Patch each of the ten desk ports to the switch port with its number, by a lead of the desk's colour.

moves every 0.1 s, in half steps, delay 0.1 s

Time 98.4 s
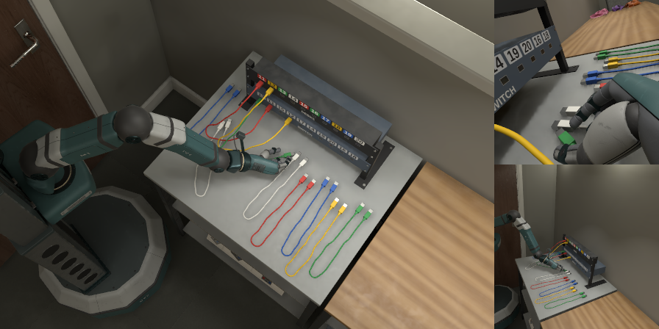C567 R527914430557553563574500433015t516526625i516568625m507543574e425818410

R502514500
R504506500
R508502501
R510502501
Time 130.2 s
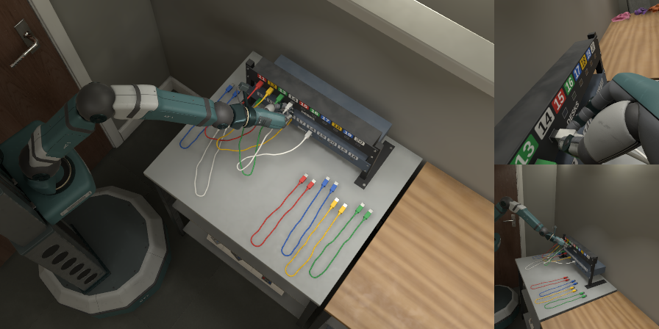C567 R528867449549554569580505440000t516536624i516558625m507545563e405794414

R510502529500496500500
R512502531
R512504531500496500500t505536480i508463478
R510504529
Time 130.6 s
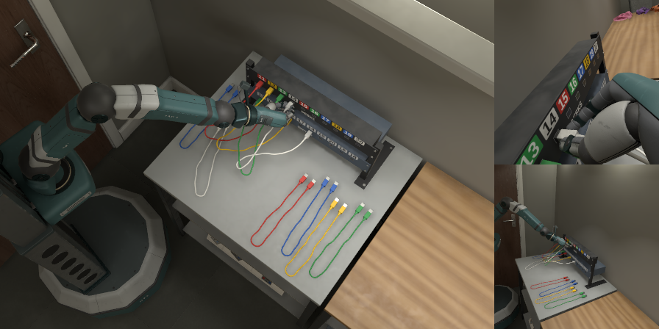C567 R529867451548554569580505441000t514537624i516559625m507545563e407795415

hold
hold
R499504514
hold
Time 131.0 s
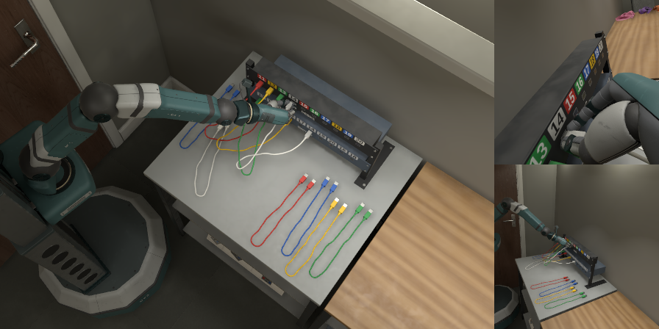C567 R530867452548554570581504441000t514538623i516560625m507545563e407795415

hold
R499504514
hold
hold
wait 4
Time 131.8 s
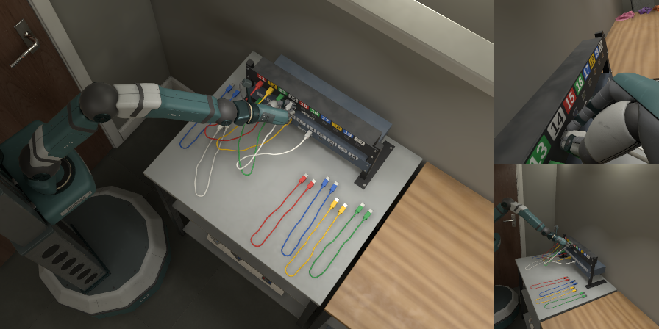C567 R530867452548554569581504441000t514538623i516560625m507545563e407795415

hold
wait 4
R494504500500500500500
R491504487500502500500
R491502489
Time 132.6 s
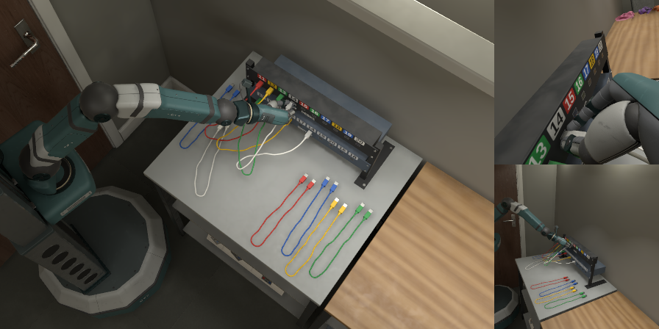C567 R530867452548554569580504441000t514538623i516559626m507545563e407795415

hold
R494500494
Rt506532483i507464479m500500499
Rt506526488i506470485m500500498
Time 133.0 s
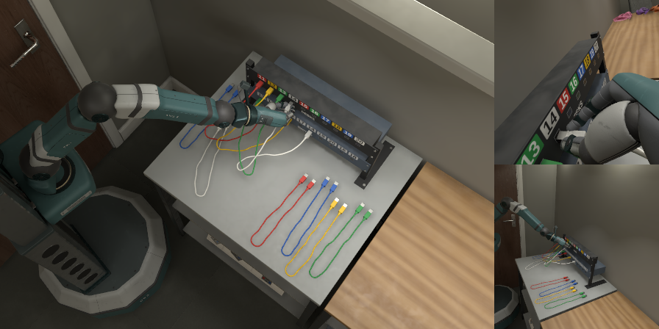C567 R529867450549554569580504440000t513538623i516559625m507545563e406794414

Rt505519493i504476490m500501498
R500500502t504515495i503480493
Rt504516494
Ri503481493m500499501
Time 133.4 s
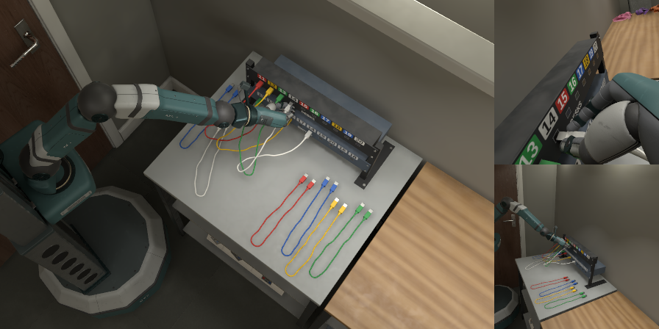C567 R529867450549554569580504440001t513536624i516559626m507546561e406794414

Rt503513496i502486495
R500500502t501504499i501495498m500500501
R498502502t500499500i500501500m500501499
R494502494t500497500i500503500m500501499
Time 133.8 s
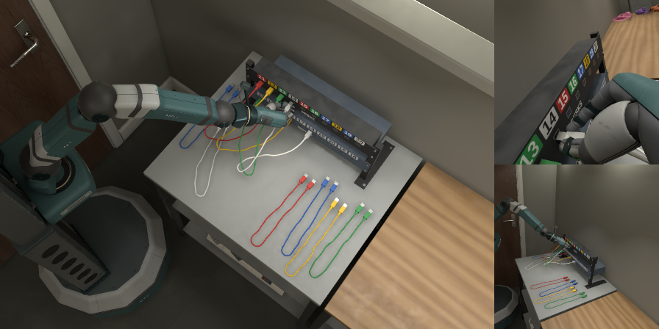C567 R529867450549554569580504440002t514535624i516559626m507545562e406794414

R491504483500502500500t500496500i500504500
R490502479
R489502483500502500500m500500502
R495498492t501500500i499500499m500498507
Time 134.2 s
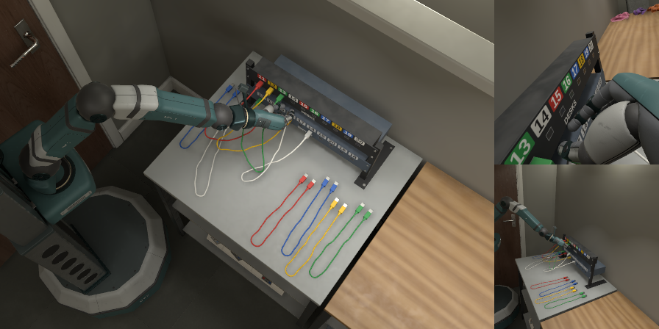C567 R527868448549554568579504439008t513531624i516563626m507546561e405793413

Rm500498508
R500500500i500499500m500499508
Rt501500500m499501504
Rm499500502
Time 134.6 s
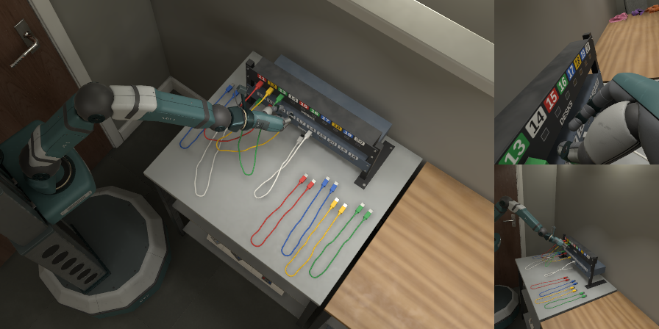C567 R527868447550554568579504439007t514531624i515564625m507544570e405793413

Rm500500502
Rm500500502
Rm500500502
hold
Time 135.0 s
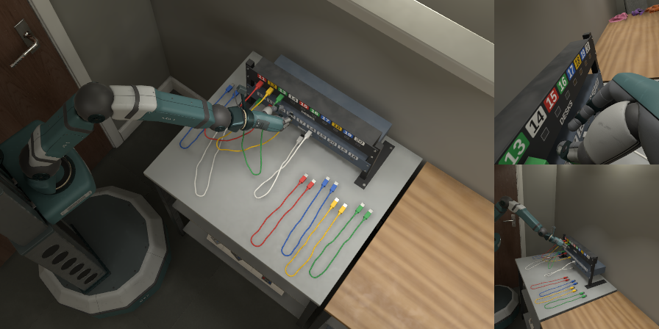C567 R527868447550554568579504439007t515531624i515563626m506544573e405793413

Rm500500501
Rt500503501i500494500
R500500498
Rt501504500i501494500
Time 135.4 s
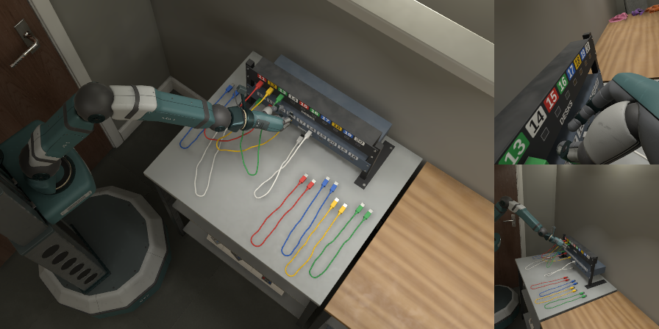C567 R527868447550554568579504439006t515532624i515562626m506544574e405793413

Rt500506500i501494500
Rt500506500i501494500
Rt500505500i501494499
Rt500504499i500497499
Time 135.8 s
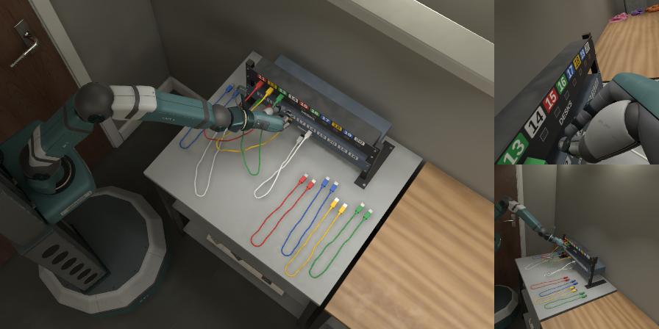C567 R527868447550554568579504439000t515538625i516554626m506544574e405793413

Rt501507498i501492498
Rt501509497i502490497m500500497
Rt500504499i501495499
Rm500500497
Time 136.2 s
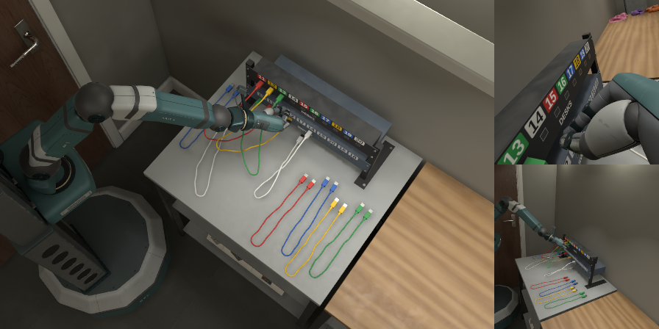C567 R527868447550554568579504439000t515540624i517551626m506544572e405793413

Rt500505499m500500497
Rt500504498i500498499
R500500502t500504499i500499500m500499500
R500500506t500503499i500501500m500499503
R501500512500498500500t500504499i500501500
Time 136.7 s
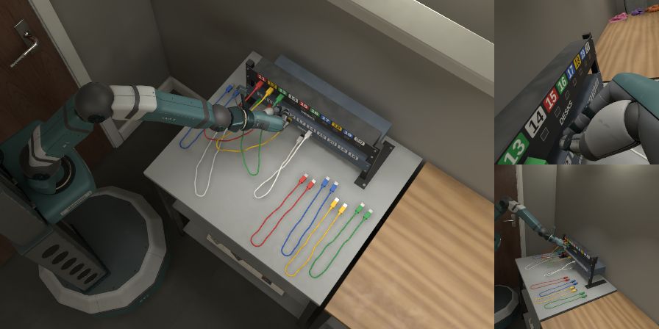C567 R527868447550554568579504439000t515539625i517550625m506543570e405793413

R501500514i500499500m500500502
R501500514500498500500t500503499i500501500m500500501
R505498514500498500500t500505499i500499500m500500501
R507498513t501506498i501496498m500500499
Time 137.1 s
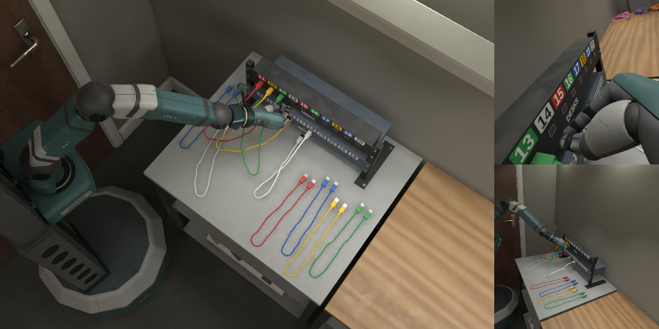C567 R527868450549554569580504440000t515540625i517552626m506543572e405793414

R505500508m500500498
Ri501496499m500500497
hold
R500500500t500504499m500501498
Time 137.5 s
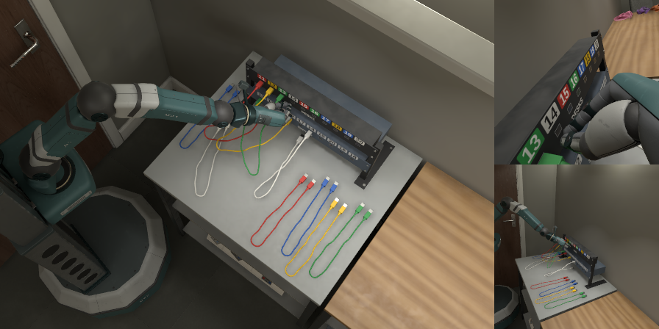C567 R528868451548554569580504441000t515541624i517552626m506543570e406794414

hold
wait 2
R500498496
R501490482498502500500t500503499i500498499
R505482462498504502500t500499499i499502500m500499503
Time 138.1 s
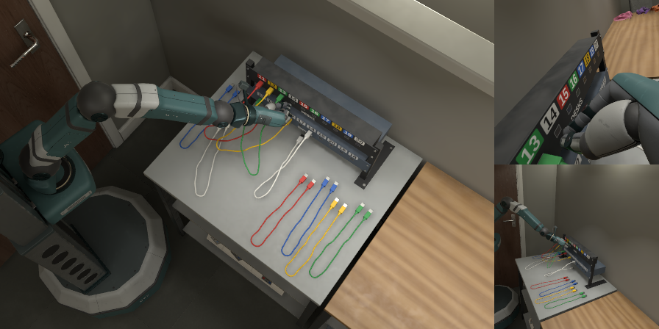C567 R528868451548554569580504440000t515541624i518552626m506544568e406794414

R509470436496508502500t500495499i499506500m500499505
R510470421494510504500t500494500i499507500m500500505
R506500424492508505500i499505500
R500536442490504505500t500498500
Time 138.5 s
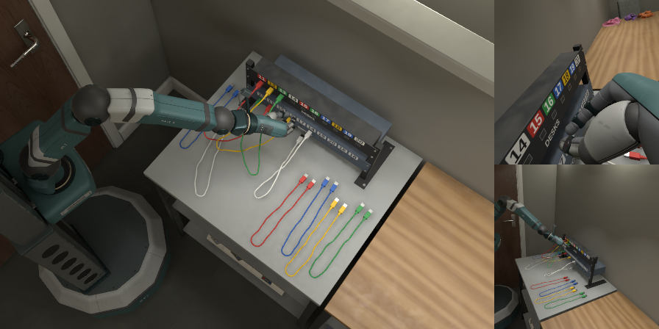C567 R529863437551557564577504436000t515536624i516558626m506544573e404791410

R498570472492500503500
R492590497494496504500
R491598511494494504500t501501501
R491596515494494504500i500499500
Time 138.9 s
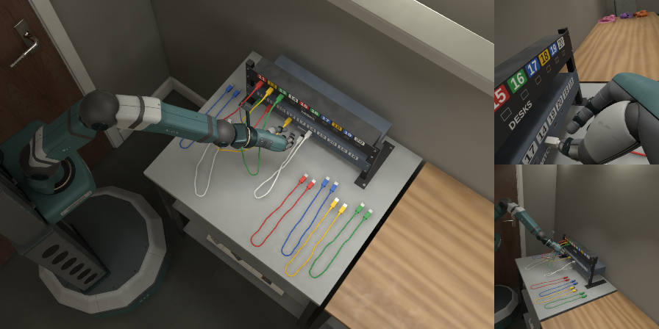C567 R528878433549563561577502436001t515535624i516559626m506544574e408795409

R491596515494494504500t500501500
R493596515494494504500
R505594518494494504500
R519590517494494504500
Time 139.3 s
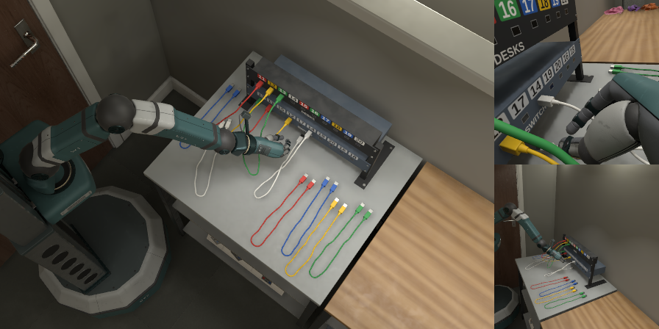C567 R527901436544567560580501440000t515536624i516558626m506544574e417807411

R533568515494496502500
R537544511496496502500
R533526509
R526518506
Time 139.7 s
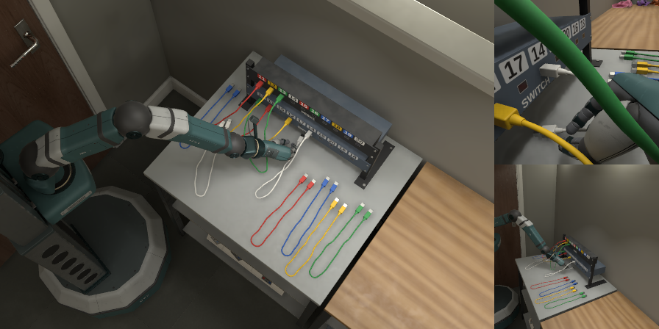C567 R533912439541570559582501442000t515536624i516558626m506544574e423816413

R514508501
hold
hold
R500500500
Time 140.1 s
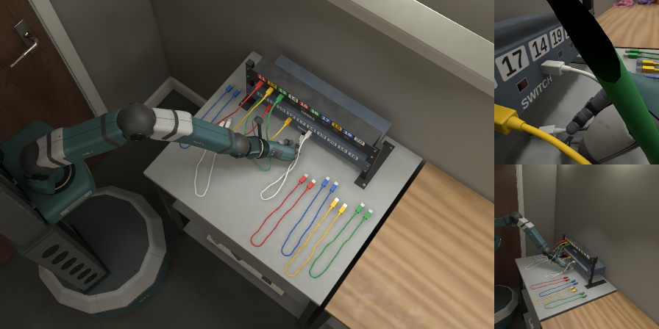C567 R536913439541570559582501443000t515536624i516558626m506544574e425820413

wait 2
R502492502502502496500t500493501i499507500
R506488504506502494500
R521496516506502494500t500495500
R536508527
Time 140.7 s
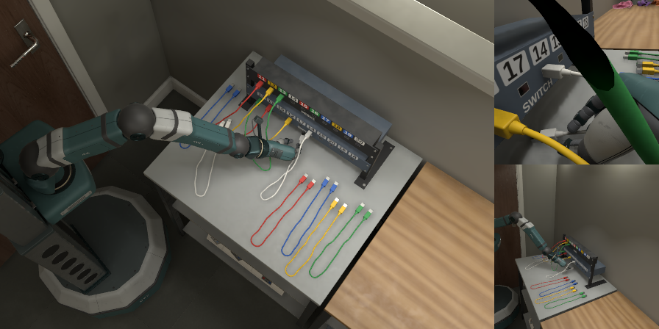C567 R536912440543568560581500442007t515531625i515562626m506544574e425820413

R530520524500498500500
R517524515
R506522506i500501499
R504520504
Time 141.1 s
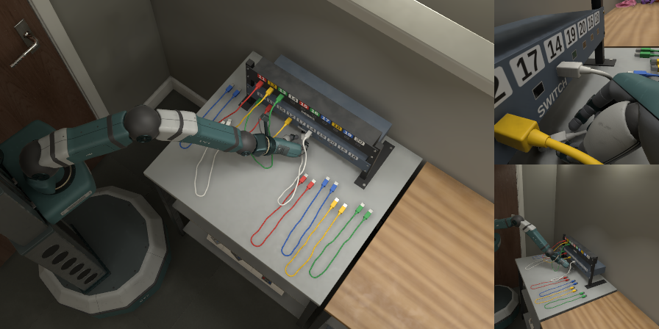C567 R542915444543566561582500442009t515530624i515564626m506544574e428827415

R502512504500500500500
Rt499499500
Rt499503499i500498499
R500506500t499510497i501491498m500500497
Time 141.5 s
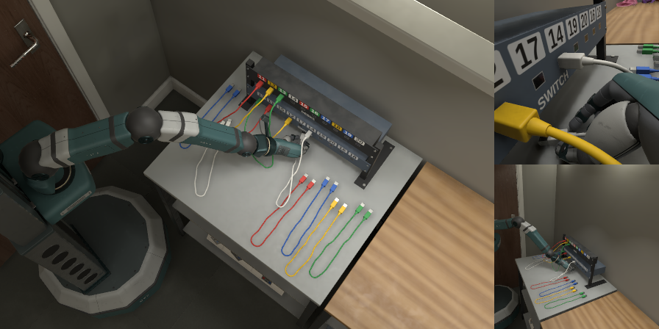C567 R543917445543566562582500443009t516530624i515565625m506544574e428829415

Rt500517495i502485496
R504504502t501519493i503483494m500500497
R504504506500498500500t500508497i502492497m500500497
R503504508t499505499i500495499m500500497
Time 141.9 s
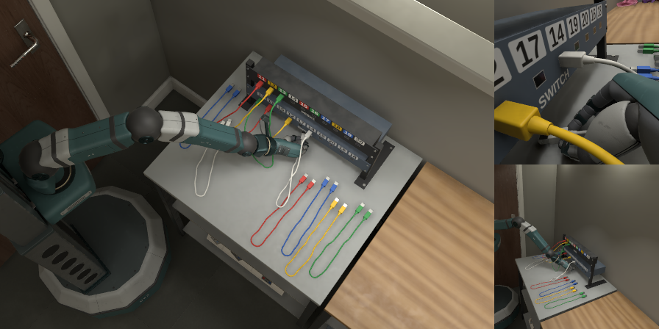C567 R543917445543566562582500443000t517537622i516559623m506544571e428829416

R504502506t499502500i500497500m500500497
Rt499501500i500499500m500500497
R502504502t499500500i500501500m500500497
Rt499499500i500502500
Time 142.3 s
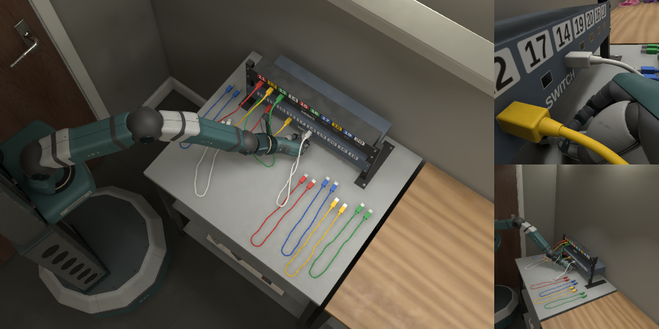C567 R543917446543566562582500443001t517536623i516560624m506544567e429830416

Rt498498501m500500501
Rm500500503
Rt499504499i500494499
Rt500510496i501488496m500500499
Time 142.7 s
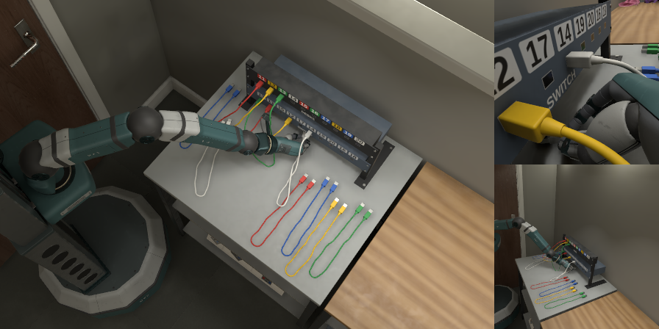C567 R543917447543566562582500443002t517536623i516562624m507544568e429830416

Rt500513495i502486495m500500497
Rt500513495
Ri502487496m500500497
Rm500501498
